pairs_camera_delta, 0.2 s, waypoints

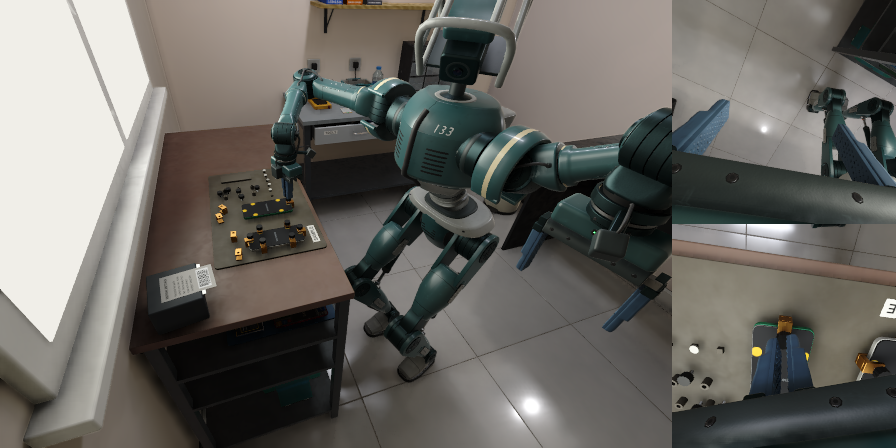R -159 -100 1059, -4 78 63, 64 51 -58, 8. L 315 89 439, -4 78 62, -54 -54 64, 110. Base. Camera 649, 4 -78 -62

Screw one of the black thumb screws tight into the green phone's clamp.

R: position x=+1 y=+14 z=+16 rotation rx=+0.8 ry=-16.4 rz=-13.1 grip=+1 | L: position x=+0 y=+0 z=+0 | base forward=+0 left=+0 turn_left=+0.0
